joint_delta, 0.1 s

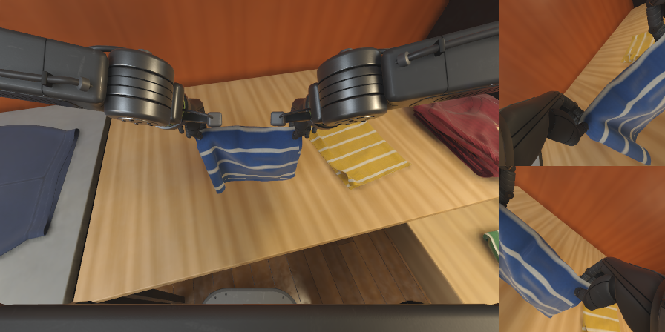R joints 128 40 -117 135 71 -70 96, 429 -100 1007, 0 0 -100, 100 4 0, 0, tips 15 42 101, 19 52 106, 5 50 105, -11 44 102, -23 46 92. L joints 127 42 -116 136 71 -70 94, 429 104 1007, 0 0 -100, -100 5 0, 0, tips 13 -41 100, 18 -52 106, 3 -50 105, -11 -45 103, -24 -46 92. Torso joints 667. Base. Head 0 54. Camera 126 -1 1327, 58 0 -81, 0 -100 0

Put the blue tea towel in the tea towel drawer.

R500501500500500500499501t504529479i497474488m500487494r500500500l500500500 L500499500499500500500500t505472480i498525488m501512494r500500500 B506497454 E500500
